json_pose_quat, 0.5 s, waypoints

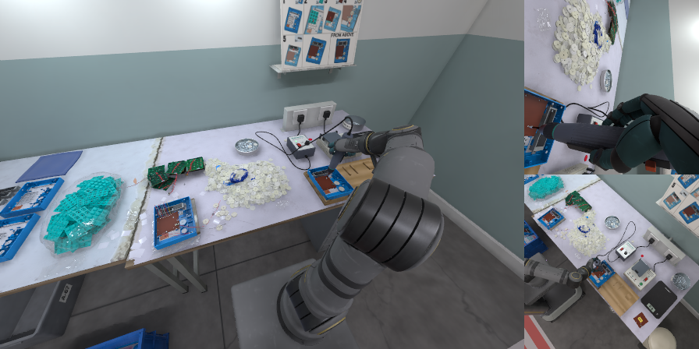R 412 -278 186, 52 -37 -77, 64 77 6, 30, tips 14 16 105, 21 58 105, 5 58 105. Base. Head -17 45. Camera 17 134 574, 68 -21 -71, -29 -96 0
{"arm": {"position": [0.412, -0.278, 0.186], "rotation": [0.326, 0.328, 0.882, -0.089], "gripper": 0.030, "thumb": [0.014, 0.016, 0.105], "index": [0.021, 0.058, 0.105], "middle": [0.005, 0.058, 0.105]}, "base": [0.000, 0.000, 0.000], "head": [-0.298, 0.787]}

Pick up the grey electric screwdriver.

{"arm": {"position": [0.412, -0.278, 0.187], "gripper": 0.015, "thumb": [0.016, 0.044, 0.096], "index": [0.018, 0.045, 0.101], "middle": [0.005, 0.046, 0.101]}}
